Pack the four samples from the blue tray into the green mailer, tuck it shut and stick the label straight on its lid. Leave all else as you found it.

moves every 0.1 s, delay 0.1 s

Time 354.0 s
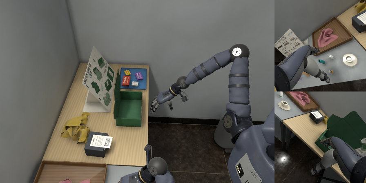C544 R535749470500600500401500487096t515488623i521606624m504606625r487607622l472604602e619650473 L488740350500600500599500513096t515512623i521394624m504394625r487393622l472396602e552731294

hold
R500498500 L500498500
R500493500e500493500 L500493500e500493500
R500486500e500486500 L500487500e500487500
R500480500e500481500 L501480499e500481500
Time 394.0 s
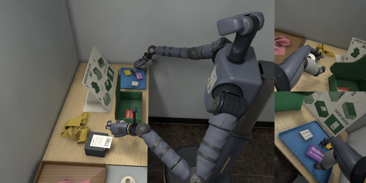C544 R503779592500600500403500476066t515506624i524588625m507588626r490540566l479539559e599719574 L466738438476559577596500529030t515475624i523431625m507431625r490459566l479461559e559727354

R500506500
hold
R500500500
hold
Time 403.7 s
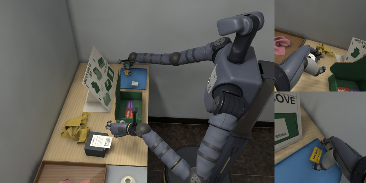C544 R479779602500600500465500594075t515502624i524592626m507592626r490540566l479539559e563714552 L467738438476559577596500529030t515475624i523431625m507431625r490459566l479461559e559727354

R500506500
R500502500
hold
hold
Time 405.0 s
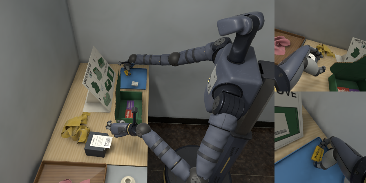C544 R479782602500600501465499594056t516512625i523582625m506582625r490540564l479539558e562714551 L467738438476559577596500529030t515475624i523431625m507431625r490459566l479461559e559727354

Rr500500497l501501498
Rt500518498r500500497l500500498
Rr500500497l500500498
hold
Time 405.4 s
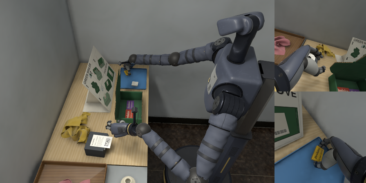C544 R479782602500600501465499594055t515512624i524582625m507582625r490540560l479540555e562714551 L467738438476559577596500529030t515475624i523431625m507431625r490459566l479461559e559727354

Ri499492500r500501498l500501498
R500495500
R500486500
R500474499500498500500r499501499l500501499
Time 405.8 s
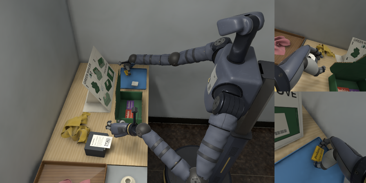C544 R479782602500600501465499594055t515512624i524582625m507582625r491541558l479540553e562714552 L466738438476559577596500529030t515475624i523431625m507431625r490459566l479461559e559727354

R501464497500494500500e517504517
R502461487499489500500
R505464473499485499500t501519497r500501499l500501499
R507473459500484499500
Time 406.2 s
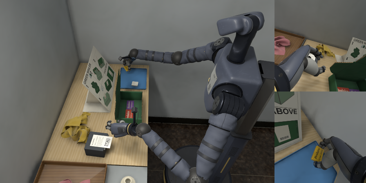C544 R479768600499600501458499591055t515512624i524582626m507582625r490541557l478541552e569716557 L466738438476559577596500529030t515475624i523431625m507431625r490459566l479461559e559727354

R509485451500484500500
R509493447499485500500
R509496446499486500500
R508496446499486499500
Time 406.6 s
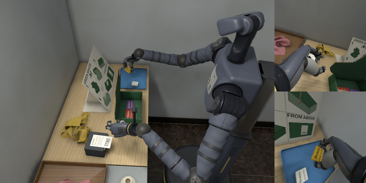C544 R483760581500600501438499579055t515512624i524582626m507582625r490542556l478542551e579724559 L467738438476559577596500529030t515475624i523431625m507431625r490459566l479461559e559727354

R509496446499485499500
R508495446499485500500e507508495
R509496446500486500500e505507495
R508496446500486499500
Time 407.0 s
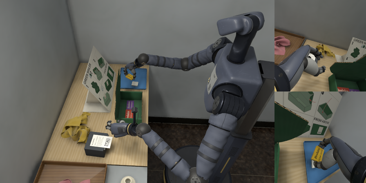C544 R486758558500600500423499564055t515512624i524582626m507582625r490542556l478542551e583729556 L466738438476559577596500529030t515475624i523431625m507431625r490459566l479461559e559727354

R506497446499486499500
R503497446499486500500
R500498446500486500500
R498498446500486500500t502518498m499490498r500501500
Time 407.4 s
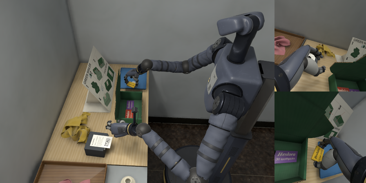C544 R489757535500600500412500547055t515512624i524582626m507582625r490542556l478542551e583732551 L467738438476559577596500529030t515475624i523431625m507431625r490459566l479461559e559727354

R496499446499486500500
R495500446499486500500
R495500446500485499500e484499481
R495500447500486500500e483498481
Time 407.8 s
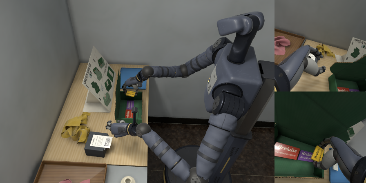C544 R487757512500600500404500528055t516512624i523582626m506582625r490543556l478542551e578733543 L467738438476559577596500529030t515475624i523431625m507431625r490459566l479461559e559727354

R495500448499486500500
R496504456499488500500
R497509471500492500500
R499511485
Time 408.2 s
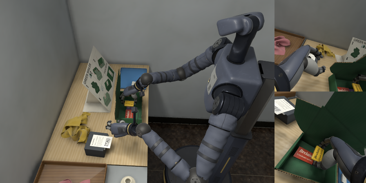C544 R485757491500600500400500508055t516512624i523582626m506582625r490543556l478542551e571733534 L466738438476559577596500529030t515475624i523431625m507431625r490459566l479461559e559727354

R500506495499499500500
Rt500518498i500491499
hold
hold
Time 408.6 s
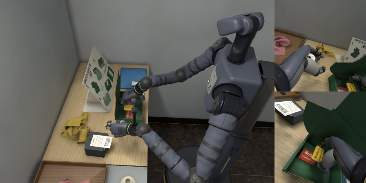C544 R484760487501600500400501505055t516512624i524582626m506582625r490543556l478542551e571733532 L467738438476559577596500529030t515475624i523431625m507431625r490459566l479461559e559727354

R500509500
R500519500
R500527500
R500530500
